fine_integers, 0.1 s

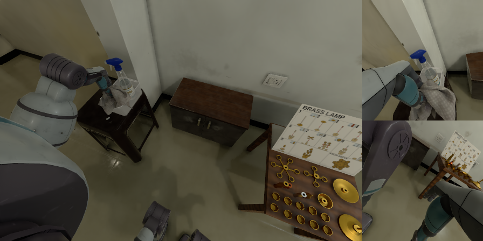R 107 -303 341, 1 0 -100, 100 0 1, 119, tips 21 -14 152, 30 130 154, 6 130 155. L 474 567 728, 9 -3 -100, -70 -72 -4, 0, tips 20 -47 153, 30 -64 155, 6 -61 153. Base. Head 30 58. Camera 237 34 1214, 46 26 -85, 50 -87 0
10708,-30252,34144,22169,22207,71,11900,2132,-1361,15190,2992,12962,15359,576,13029,15450,47437,56665,72832,-29023,11801,-1548,0,2027,-4688,15350,3030,-6353,15523,599,-6081,15250,0,0,0,5237,10140

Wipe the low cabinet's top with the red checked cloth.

10710,-30252,34145,22171,22207,66,11900,2124,-1353,15192,2996,12954,15362,572,13023,15453,47576,58880,73633,-30401,9607,-1491,0,2644,-8480,13602,2793,-3682,14235,674,-5282,14819,9,0,1,5219,10142
